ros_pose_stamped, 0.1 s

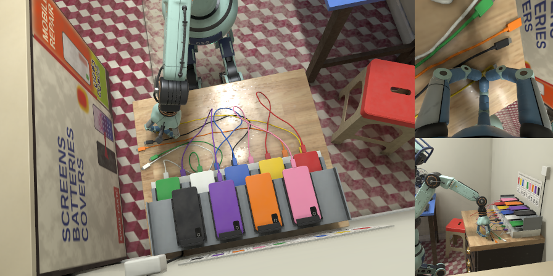R 494 -207 2, 6 -31 -95, -79 -59 15, 6, tips 0 -13 132, 11 6 131, -6 4 132. Base. Camera 867 -41 1054, -28 -2 -96, 17 98 -7
pose: {position: {x: 0.4940, y: -0.2067, z: 0.0020}, orientation: {x: 0.887, y: -0.433, z: 0.095, w: 0.130}}
gripper: {position: 0.0062}
thumb: {thumb_x: 0.0000, thumb_y: -0.0134, thumb_z: 0.1319}
index: {index_x: 0.0108, index_y: 0.0059, index_z: 0.1308}
middle: {middle_x: -0.0064, middle_y: 0.0040, middle_z: 0.1322}
base: {forward: 0.0000, left: 0.0000, turn_left: 0.000}

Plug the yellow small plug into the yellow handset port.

pose: {position: {x: 0.4939, y: -0.2065, z: -0.0005}, orientation: {x: 0.887, y: -0.434, z: 0.093, w: 0.129}}
gripper: {position: 0.0000}
thumb: {thumb_x: 0.0000, thumb_y: -0.0102, thumb_z: 0.1302}
index: {index_x: 0.0071, index_y: 0.0039, index_z: 0.1292}
middle: {middle_x: -0.0026, middle_y: 0.0020, middle_z: 0.1288}
base: {forward: 0.0001, left: 0.0000, turn_left: 0.000}
